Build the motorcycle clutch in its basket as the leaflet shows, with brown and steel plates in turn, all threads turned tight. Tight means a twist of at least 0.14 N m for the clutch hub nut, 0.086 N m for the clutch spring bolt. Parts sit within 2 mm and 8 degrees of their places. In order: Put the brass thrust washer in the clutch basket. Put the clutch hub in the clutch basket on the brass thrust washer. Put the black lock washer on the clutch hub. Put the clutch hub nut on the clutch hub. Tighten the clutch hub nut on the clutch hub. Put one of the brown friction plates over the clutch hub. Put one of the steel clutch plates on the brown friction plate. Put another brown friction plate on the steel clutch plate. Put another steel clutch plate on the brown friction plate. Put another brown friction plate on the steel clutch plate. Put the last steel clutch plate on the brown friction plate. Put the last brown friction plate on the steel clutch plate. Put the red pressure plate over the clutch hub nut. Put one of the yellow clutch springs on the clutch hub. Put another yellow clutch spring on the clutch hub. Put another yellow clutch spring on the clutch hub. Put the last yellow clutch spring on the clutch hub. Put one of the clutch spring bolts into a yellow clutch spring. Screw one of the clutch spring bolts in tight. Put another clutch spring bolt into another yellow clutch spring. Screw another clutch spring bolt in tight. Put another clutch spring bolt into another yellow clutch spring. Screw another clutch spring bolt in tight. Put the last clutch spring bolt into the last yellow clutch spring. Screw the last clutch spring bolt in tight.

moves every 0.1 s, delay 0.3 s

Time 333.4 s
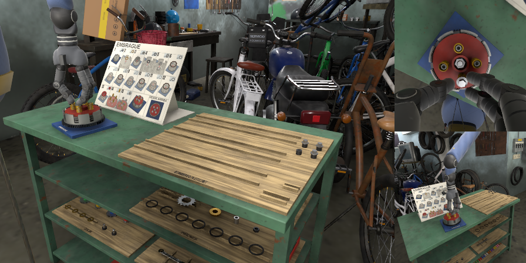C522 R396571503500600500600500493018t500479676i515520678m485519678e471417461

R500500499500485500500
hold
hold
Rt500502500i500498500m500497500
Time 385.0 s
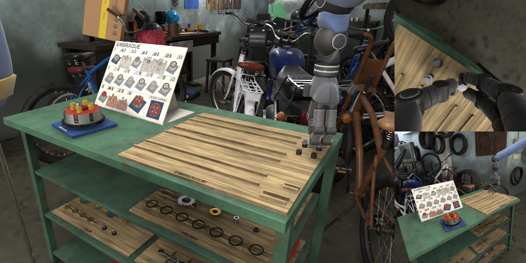C522 R581583446500600500494500400009t500484676i515515678m485515678e587445350

hold
hold
R499498499
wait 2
R492489502
R483481505e499492505
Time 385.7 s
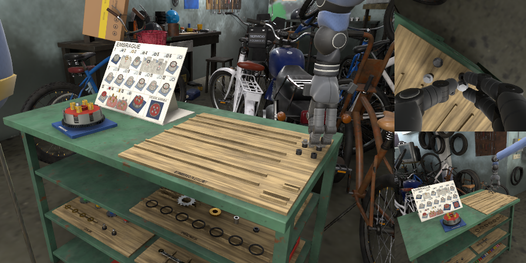C522 R581583446500600500494500400009t500484676i515515678m485515678e587445350

R470478511500494500500
R459481515500488500500
R448484520500483500500
R441487522500481500500e491491535
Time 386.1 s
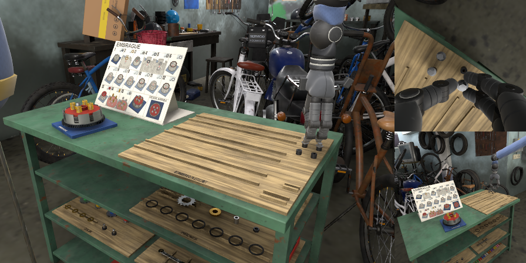C522 R577578448500600500495500400009t500484676i515515678m485515678e587444350

R438489524499480500500
R437491524499480499500
R437492523500480500500
R437493523500480500500e482496545
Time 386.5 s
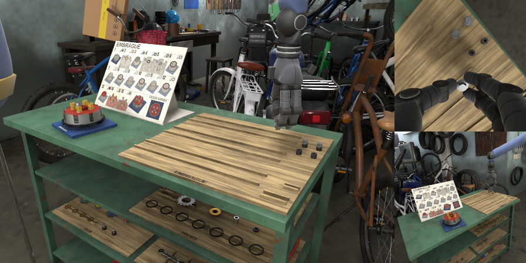C522 R555573456500600500520500402009t500484676i515515678m485515678e585440360

R437494522500480500500e479494547
R436495524500480500500e476496549
R437495523500480501500e473497549
R437496524500480500500
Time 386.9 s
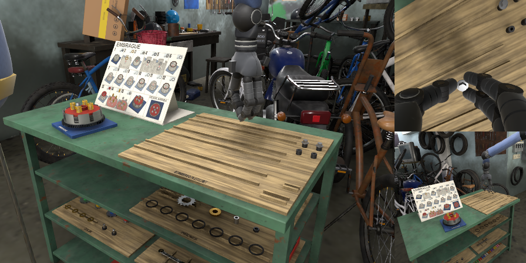C522 R530570466502600500547499412009t500484676i515515678m485515678e578437379

R437496523500480500500
R437497523500480500500
R438496523500480500500e463497546
R437496523500480500500e459495546
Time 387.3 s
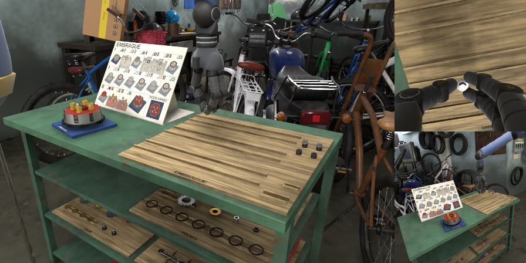C522 R504569477502600500571499430009t500484676i515515678m485515678e567435400

R437495524500480500500
R437496523500480500500
R438497523500480500500
R437497523500480500500e451498538
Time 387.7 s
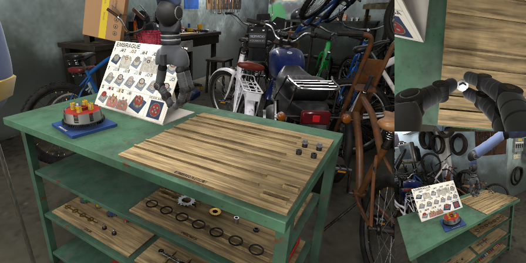C522 R478568487502600500588498453009t500484676i515515678m485515678e550433421

R437496524500480500500
R437496523500480500500
R437497523500480500500
R438499523500480499500
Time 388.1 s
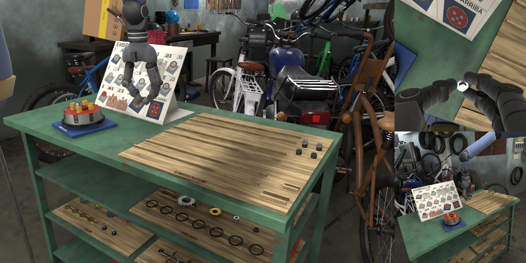C522 R452567497502600500598498481009t500484676i515515678m485515678e530432438

R439499523501481499500
R440499522501482500500
R445500520500487500500e448502518
R452501518500492500500
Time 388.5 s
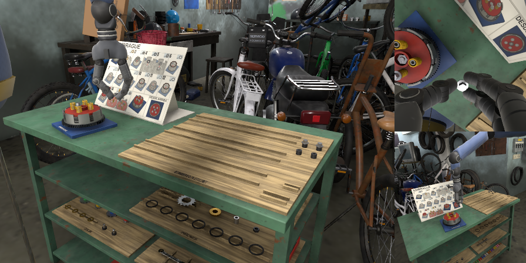C522 R426567507503600500599497510009t500484676i515515678m485515678e507432452

R461502514
R469504511
R479505507
R486505504m500494498
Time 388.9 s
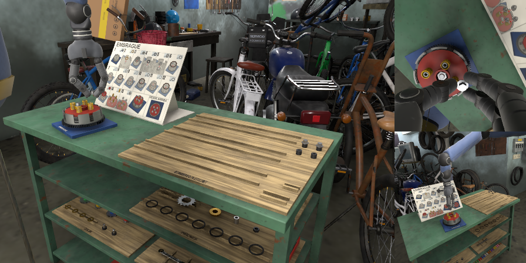C522 R404568516503600500596497527009t500484676i515515678m485515678e484432460

R493502501
R497500500501500500500
hold
hold
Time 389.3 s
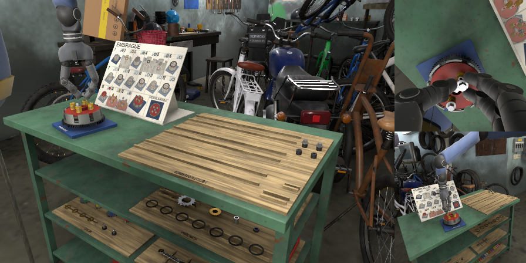C522 R396570519503600500596497527009t500484676i515515678m485515678e474435463

hold
hold
hold
R500499499
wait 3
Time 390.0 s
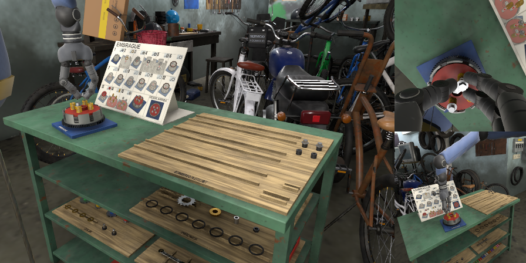C522 R396570519503600500596497527009t500484676i515515678m485515678e474436463

R498500499
R498502500
R498503500
R499503499
R499503499
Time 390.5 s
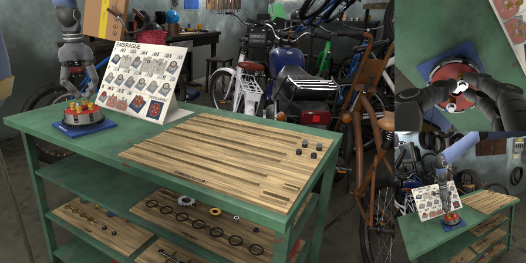C522 R396570519503600500596497527009t500484676i515515678m485515678e474436463

R499503499
R498502499
R499502499
R499501499
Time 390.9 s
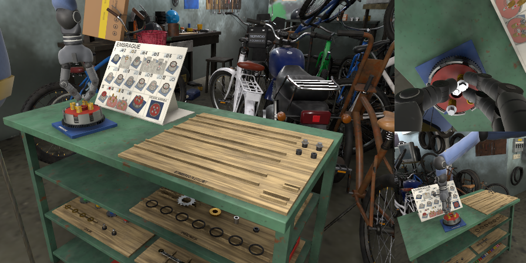C522 R396572519503600500596497526009t500484676i515515678m485515678e473437463

hold
hold
R499500499
R499501499
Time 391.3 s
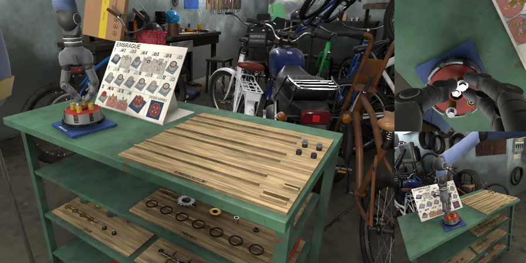C522 R396573519503600500596497526009t500484676i515515678m485515678e473438463

R499502499
hold
R499500499
hold
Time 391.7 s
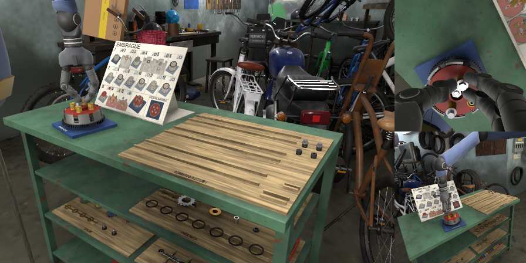C522 R396574519503600500596497526009t500484676i515515678m485515678e473438463

hold
Rt500503499i500498499m500497499
Rt500499500i500499500m500500501
Rt500498500i500501500m500502500
Rt500497500i500503500m500503500
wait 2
R499497499500500501500
R499493499500500503500m500501500
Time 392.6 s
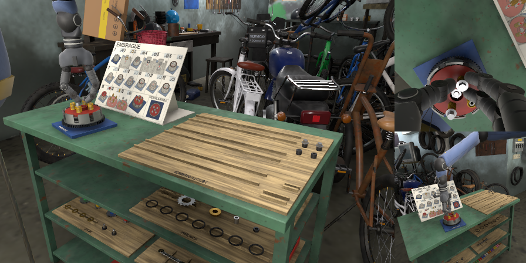C522 R396575519503600500596497527014t500481676i515517678m485517678e473439463

R499492499
R499493499500501501500
Ri500501500
R499498500499501500500t500499500
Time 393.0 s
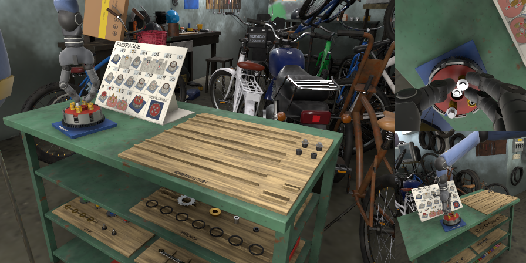C522 R396573519501600500596499526016t500480676i515518678m485518678e475438463

hold
hold
hold
Rt500504500i500496500m500495500
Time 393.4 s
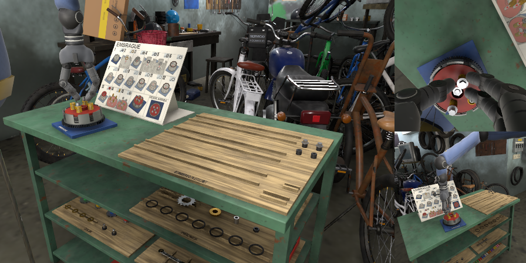C522 R396572519500600500597500525017t500480676i515519678m485519678e476438463

hold
Rt500504500i500495500m500495500
Rt500504500i500495500m500494500
Rt500504500i500495500
Rt500504500i500501500m500494499
